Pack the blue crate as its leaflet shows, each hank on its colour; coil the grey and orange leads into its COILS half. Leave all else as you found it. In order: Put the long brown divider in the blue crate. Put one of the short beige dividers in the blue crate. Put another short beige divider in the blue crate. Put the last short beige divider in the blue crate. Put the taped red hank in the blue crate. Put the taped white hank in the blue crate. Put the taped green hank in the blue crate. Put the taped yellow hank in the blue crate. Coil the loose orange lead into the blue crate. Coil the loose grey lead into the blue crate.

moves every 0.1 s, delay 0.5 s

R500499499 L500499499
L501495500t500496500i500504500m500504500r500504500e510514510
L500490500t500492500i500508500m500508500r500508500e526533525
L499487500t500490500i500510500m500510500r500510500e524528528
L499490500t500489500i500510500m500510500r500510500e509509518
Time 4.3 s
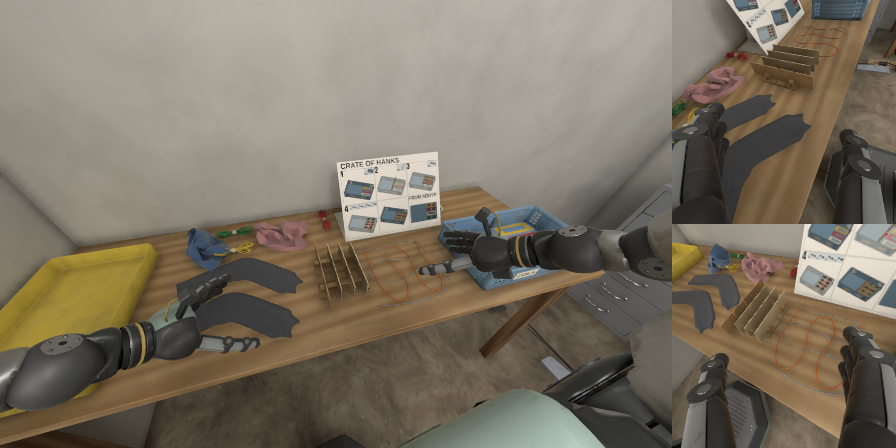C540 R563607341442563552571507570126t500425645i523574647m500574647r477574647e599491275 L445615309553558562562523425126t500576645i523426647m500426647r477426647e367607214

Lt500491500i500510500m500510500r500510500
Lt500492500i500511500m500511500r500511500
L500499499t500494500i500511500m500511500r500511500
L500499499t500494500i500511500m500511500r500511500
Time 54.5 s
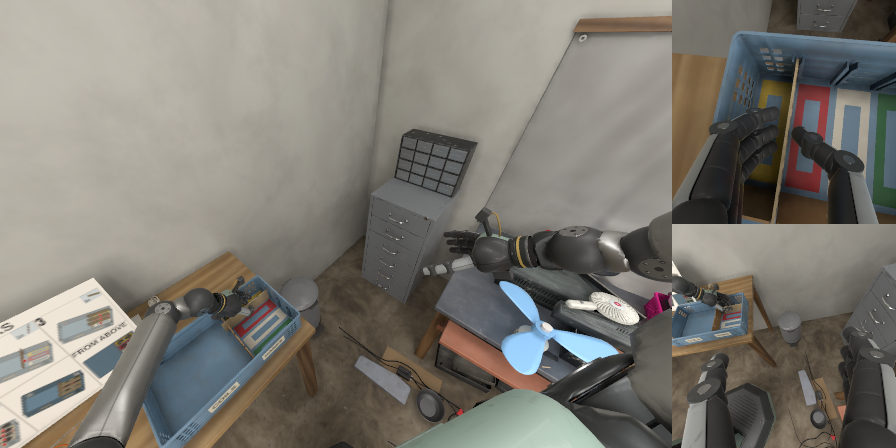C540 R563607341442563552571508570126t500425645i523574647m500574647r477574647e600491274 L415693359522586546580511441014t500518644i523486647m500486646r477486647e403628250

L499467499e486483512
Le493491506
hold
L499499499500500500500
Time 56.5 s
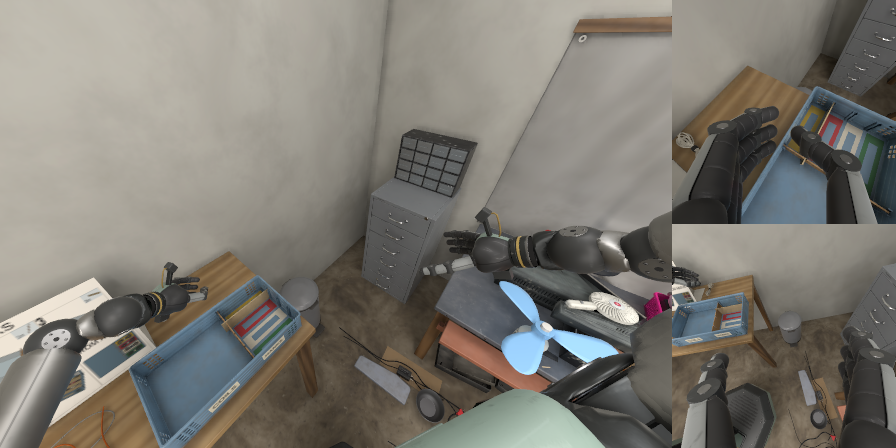C540 R563607341442563552571508570126t500425645i523574647m500574647r477574647e600491275 L389652348509565575598508481015t500517645i523485647m500485646r477485647e384625224

L525457480513504496500e488475472
L527464483511505496500e490478480
L525469486509506497500e492481485
L520478488507505497500e495486490
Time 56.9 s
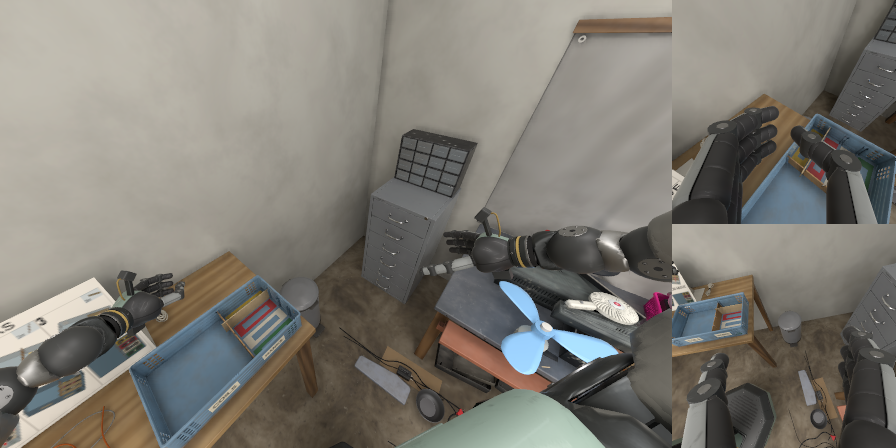C540 R563607341442563552571507570126t500425645i523574647m500574647r477574647e600491275 L387632338506544590599505491015t500517645i523485647m500485646r477485647e376617202

L513485492505503498500e497491493
L506493496
hold
hold
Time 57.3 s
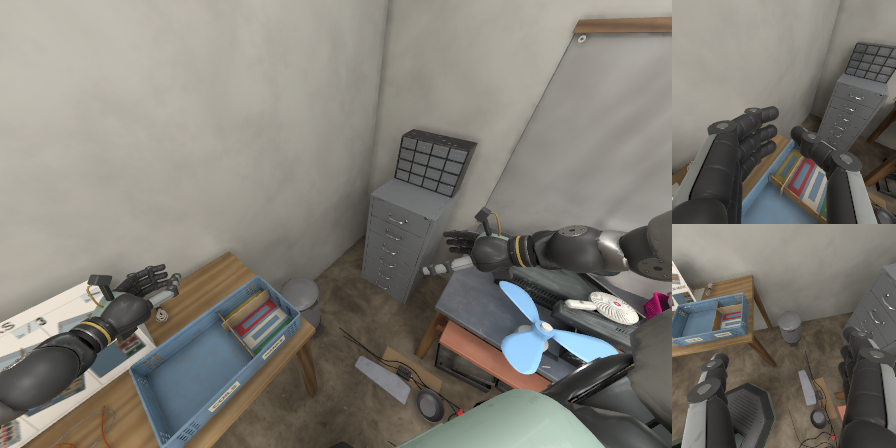C540 R563607341442563552571508570126t500425645i523574647m500574647r477574647e600491275 L398614331514526595599502485015t500517645i523485647m500485646r477485647e370605189

L496500497499500500500i500499500
L475500487496496499500t500501500
L453499477493492499500
L444499473492491499500e501475472
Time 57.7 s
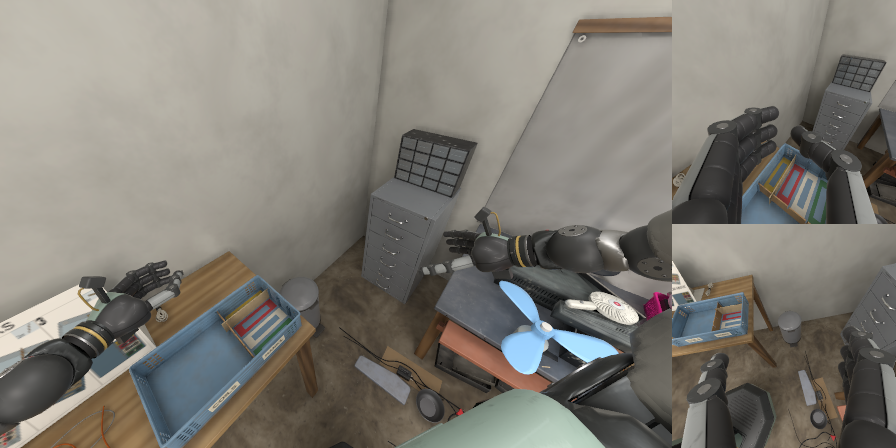C540 R563607341442563552571507570126t500425645i523574647m500574647r477574647e600491275 L403608328518521596598500481015t500517645i523485647m500485646r477485647e368601186

L442499472491491499500e507489476
L441498473491490500500
L441499474490490500500
L444500473490490499500
